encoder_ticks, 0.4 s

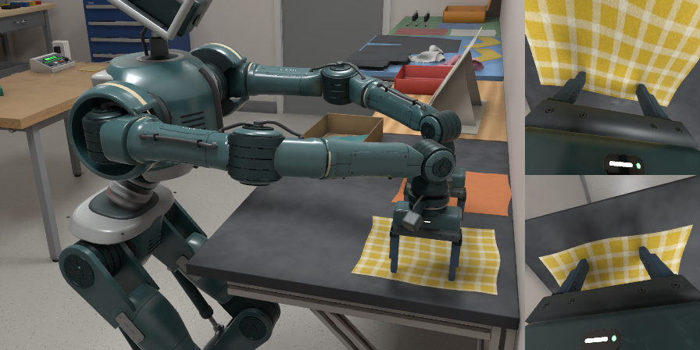R joints 93 14 -104 51 -79 81 -56, 605 -121 796, 0 0 -100, -100 -4 0, 90. L joints 91 6 -101 46 99 -83 -49, 601 67 796, -1 0 -100, -100 -3 1, 90. Torso joints 263. Base. Camera 683 -1078 1358, -35 86 -37, 93 36 -4
3101,2202,864,2631,1144,2973,1414,90,3084,2115,895,2572,3172,1103,1490,90,263,0,0,2048

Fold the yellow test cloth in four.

3087,2195,862,2617,1141,2963,1408,90,3076,2108,877,2561,3180,1120,1479,90,264,0,0,2048
